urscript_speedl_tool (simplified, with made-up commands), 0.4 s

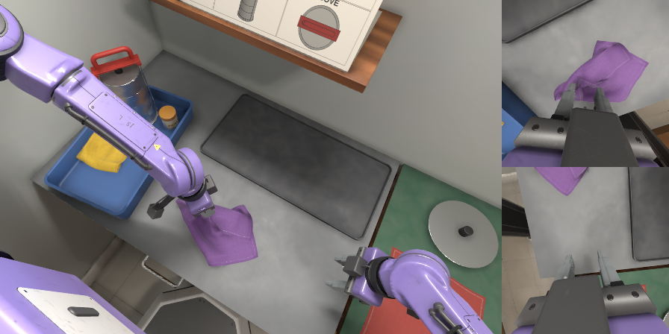R 219 675 83, -31 94 16, 47 0 88, 46. L -86 704 248, 13 99 5, 44 -1 -90, 38. Base. Camera 798, 4 89 45, 100 -4 0

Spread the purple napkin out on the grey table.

right: speedl(in_tool([0.000, 0.000, 0.000, 0.00, 0.00, 0.00]), a=5)
right: rq_move(130)
left: speedl(in_tool([0.040, 0.050, 0.013, 0.08, -0.09, -0.66]), a=5)
left: rq_move(152)
set_base([0.000, 0.000, 0.000])
